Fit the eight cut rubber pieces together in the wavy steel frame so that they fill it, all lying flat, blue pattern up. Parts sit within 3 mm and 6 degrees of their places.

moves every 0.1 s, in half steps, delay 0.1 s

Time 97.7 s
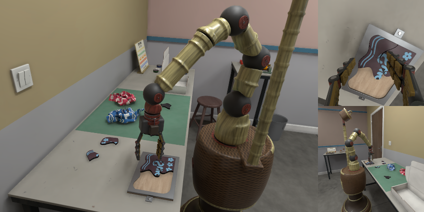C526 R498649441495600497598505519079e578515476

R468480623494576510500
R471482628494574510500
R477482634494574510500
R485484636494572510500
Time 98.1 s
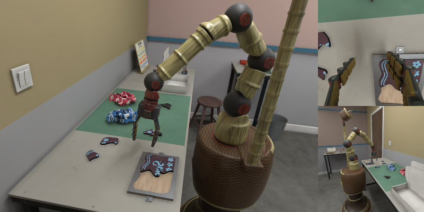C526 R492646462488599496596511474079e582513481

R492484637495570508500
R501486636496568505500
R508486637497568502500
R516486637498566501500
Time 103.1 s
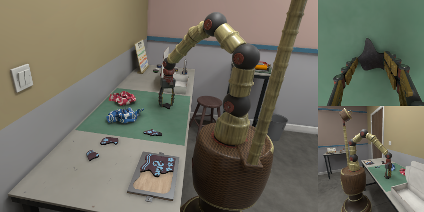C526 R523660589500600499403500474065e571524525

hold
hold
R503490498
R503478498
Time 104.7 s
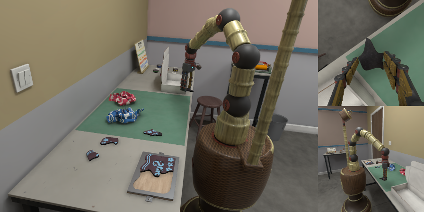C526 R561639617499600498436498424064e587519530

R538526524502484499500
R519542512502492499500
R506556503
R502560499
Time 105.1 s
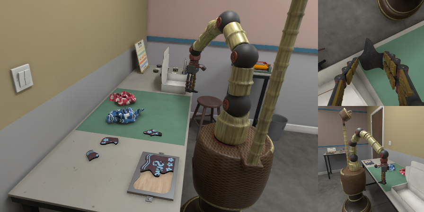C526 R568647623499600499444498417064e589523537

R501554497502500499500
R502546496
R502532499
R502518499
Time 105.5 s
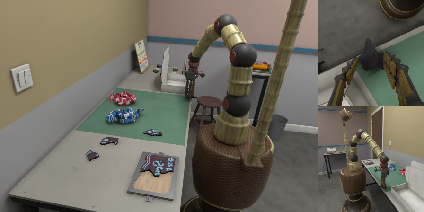C526 R568657623500600499444499417064e588526540

R501506497
Re498514501
hold
R502496499
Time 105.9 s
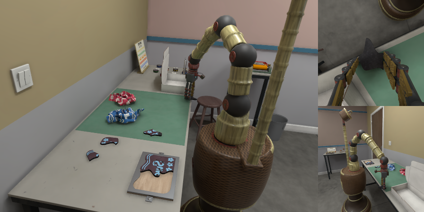C526 R568659623500600499444499417064e588527541

hold
R502498499
hold
R502502496
R503504498
R503506498
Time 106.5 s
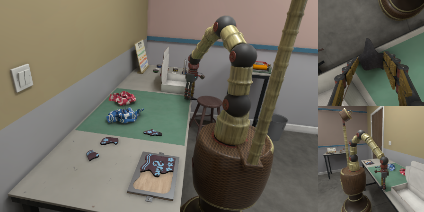C526 R568659623500600499444499417064e588527541

R502502499
R501500497500500500513
R501498497
hold
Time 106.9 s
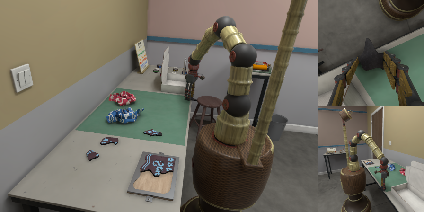C526 R568660623500600499444499417064e588528541

hold
hold
hold
hold
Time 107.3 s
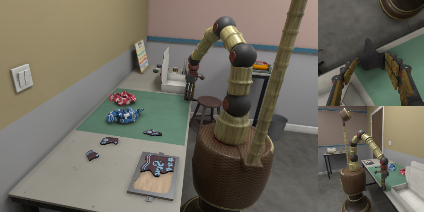C526 R568660623500600499444499417075e588528541

hold
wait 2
R502488499
R503480498501502502500
R507470496503506510500
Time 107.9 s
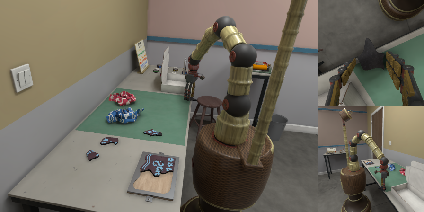C526 R568659623499600499444499417077e588527541

R514468492502514520460
R524468490503524533460
R534472487501532546460
R541480483499538557500
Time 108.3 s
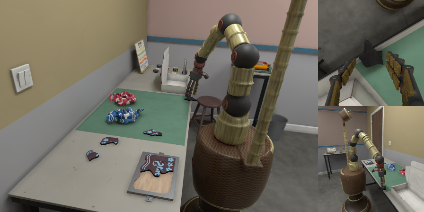C526 R571654622484599502435491424074e593524537

R544484484494542561463
R544486484491542563500
R542488485487540565500
R539494487484536567500
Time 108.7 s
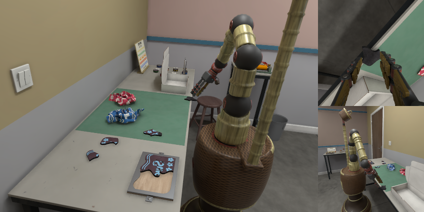C526 R579651619446584509427459446041e605524533

R535504489480532568500
R530518492477528567500
R524530493473526569500
R519540493470522571500
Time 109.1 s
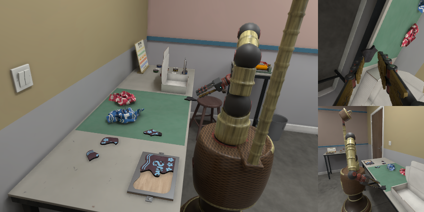C526 R586654617414548516450418472034e623539545

R514544492469516569500
R508544493470510564500
R501538495474506555500
R497528495479504540500
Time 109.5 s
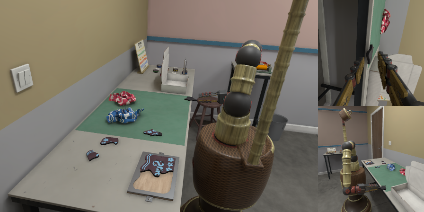C526 R589661617403514518484402492034e634557556

R495516496487502526500
R495506496494500513500
hold
hold
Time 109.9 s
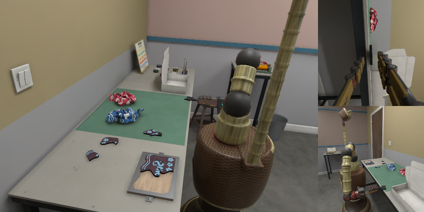C526 R589665616402499518501400500034e638570563

hold
hold
hold
R495498499
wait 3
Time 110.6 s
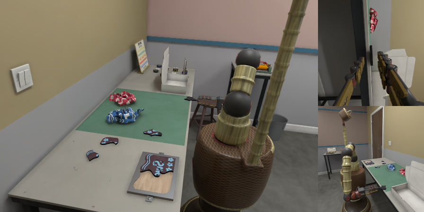C526 R588665616402499518501400500034e637570563

R493496500
R487496501
R476498503
R468498505
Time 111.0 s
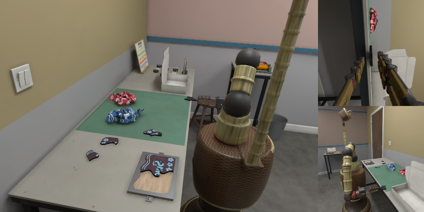C526 R586665617402499518501400500034e636570563

R462498506
R461496504
R470498501
R482496501
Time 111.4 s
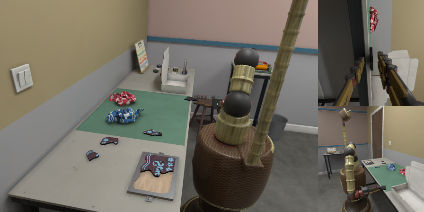C526 R579665618402500518500400500034e631570565

R491498501
R497496499
hold
R501496497500500500472
hold
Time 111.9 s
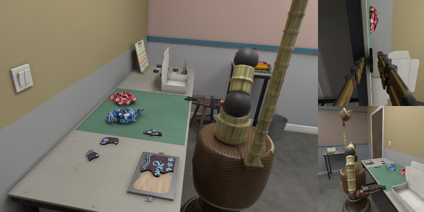C526 R578665618402500518500400500034e631570565

hold
hold
hold
hold
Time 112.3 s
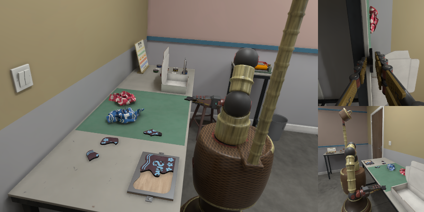C526 R578665618402500518500400500016e631570565

hold
hold
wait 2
R499492498498500501500
R499484498491500501500
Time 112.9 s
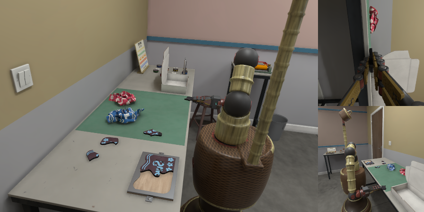C526 R578665618402500518500400500009e631570565

R499472498474500504500
R499464498456500508500
R499460498433500512500e496474493
R500460500414500516500e495474491
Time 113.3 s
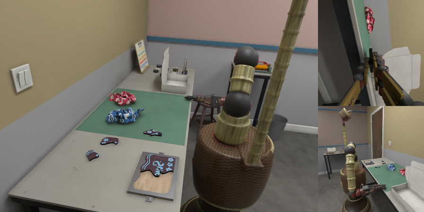C526 R578660618402500518503402517009e630565564

R499466498402500518500
R499470498398500520500
R499480498396500520500
R500482500396500520500
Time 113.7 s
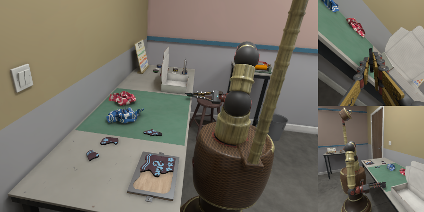C526 R578653618402500518515439578009e630559563

R501488497396500520500
R501492497397500519500
R501498497397500519500
R499502498396500520500
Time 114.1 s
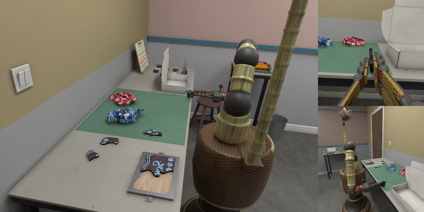C526 R578652618402500518518500598009e631557565

R499510498396500520500
R499514498396500520500
R499520498397500519500
R499524498397500519500
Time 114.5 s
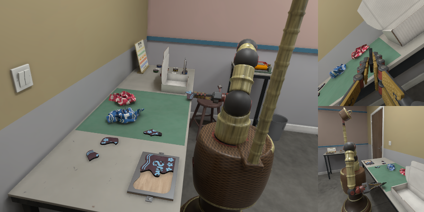C526 R578654618402499518512574567009e632558569

R499530498407500515500
R499532498420500514500
R499528498443500510500
R499524498464500505500
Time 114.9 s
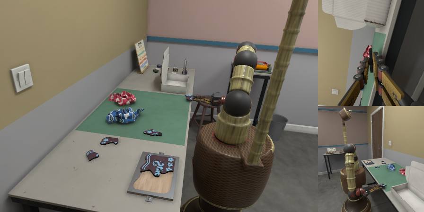C526 R578661618402499518501599512009e634564573

R499516498482500501500
R499510498494500501521
hold
hold
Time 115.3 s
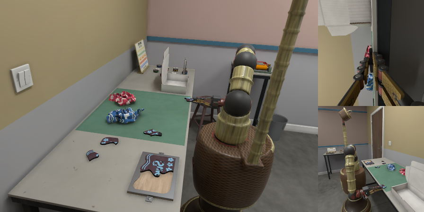C526 R578664619402500518500600500009e634566574

hold
hold
hold
hold
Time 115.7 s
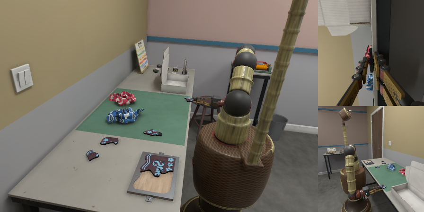C526 R578665619402499518499600500021e634566574

hold
hold
hold
R505498497
R513498495
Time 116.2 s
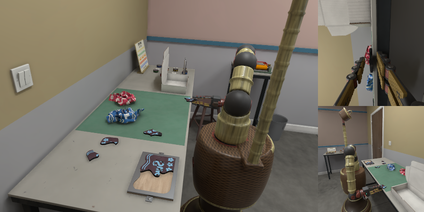C526 R578665619402499518500600500030e634566574

R528498493
R539496491501500497500
R543490491507500491500
R542484492515500482540
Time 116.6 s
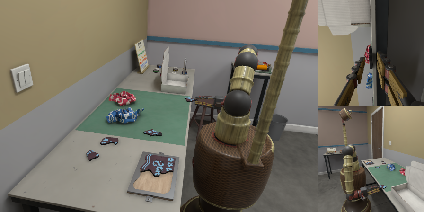C526 R585664617402501518502600502030e639565572

R528476493528498469540
R513468495537494457540
R496462498546488448540
R487460501548484444540
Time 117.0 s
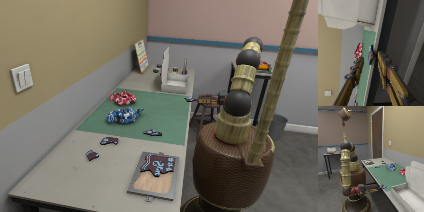C526 R589660616404519518523595521039e639554565

R482460501549478441537
R483462503546474440500
R480464502543468442500
R478470502541464443500
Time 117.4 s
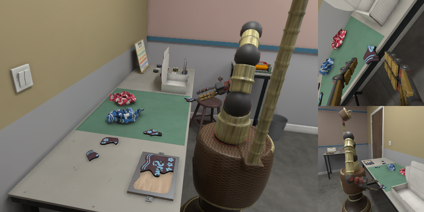C526 R586652617418555515552562559078e623529549

R473478502538460443500
R469484499535456445500
R467492499530452445500
R467496499526450445500
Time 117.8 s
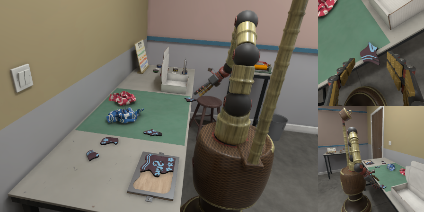C526 R581650617437577511549528583080e613520541

R465498500522448447500
R466498497518446448500
R467496499513442448500
R467496499508442451500
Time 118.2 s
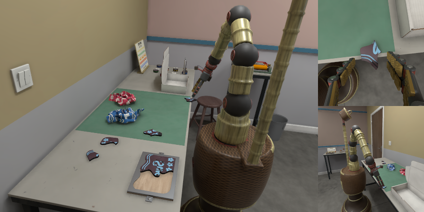C526 R574650617466594505520501598080e601515536

R469498499504446456500
R476498498501454462500
R485496497498466473500
R492496498499478482500
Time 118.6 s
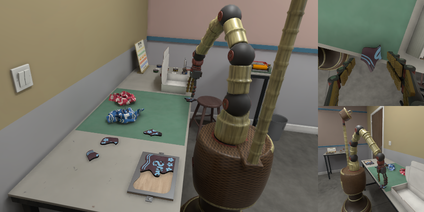C526 R567650617496600500481499598080e589515537

R498498497499490491500
hold
hold
hold
hold
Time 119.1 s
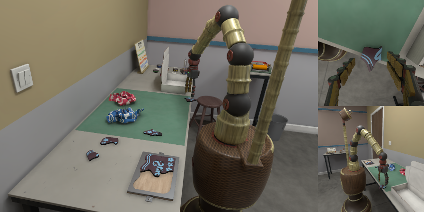C526 R567650617500600500477500597080e588515537

hold
R503496498
hold
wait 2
R503502498
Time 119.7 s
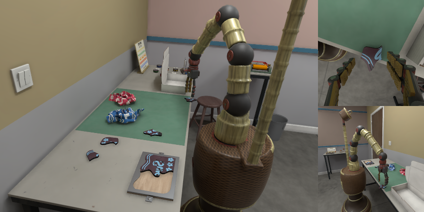C526 R567650617500600500477500597080e588515537

R503510498
R502522499
R502530499500498500500
R502532499
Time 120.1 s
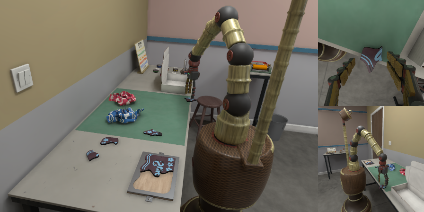C526 R567654617500600500477500597080e587517540

R502528499
R501520497
R502514496
R501508497
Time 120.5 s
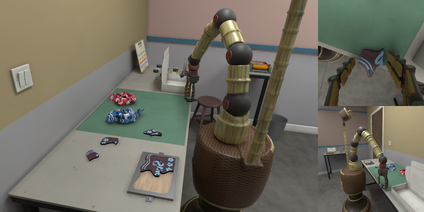C526 R567659617500600500476500597080e587519542

hold
R502500499
R503498498500500500482
hold
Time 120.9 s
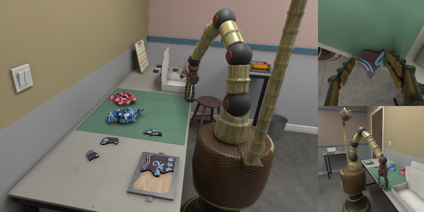C526 R567660617500600500476500597080e586520543

R501496497
hold
hold
hold
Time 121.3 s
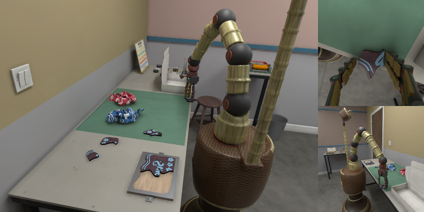C526 R567660617500600500476500597068e586520543

hold
hold
hold
hold
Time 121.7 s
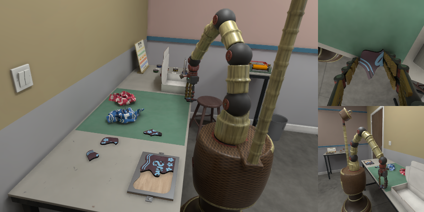C526 R567660617500600500476500597065e586520543

R502488499
R502478496
R500462493500498500500
R497454483500492500500
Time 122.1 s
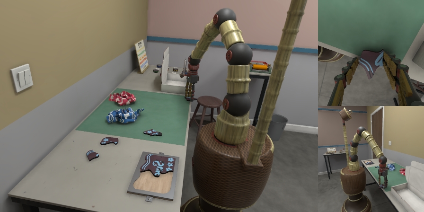C526 R567658617500600500476500597064e587519542

R488452463500480500500
R479460436500468500500
R469474407500452500500
R458484390498440501500
